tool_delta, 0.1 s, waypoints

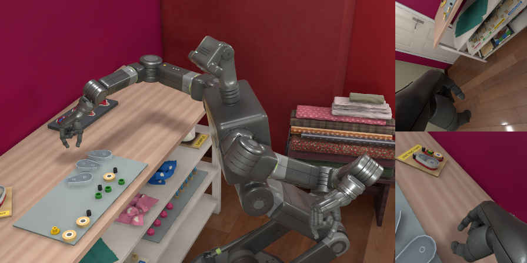R -489 1043 1683, 2 98 -19, -99 0 -11, 12, tips 15 28 125, 15 66 126, 7 43 74, -10 40 66, -21 39 60. L 342 1019 1140, -4 91 -41, 100 0 -10, 12, tips 15 -27 124, 16 -65 126, 7 -44 74, -10 -40 66, -21 -39 59. Base. Camera 1941, -1 51 86, 100 1 0

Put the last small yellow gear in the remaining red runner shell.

R557503511500498501501t500500500i500500500m499500500r500500500l500501499 L500500501500500500499t500500500i500500500m500500499r500500500l501500499 B500500500
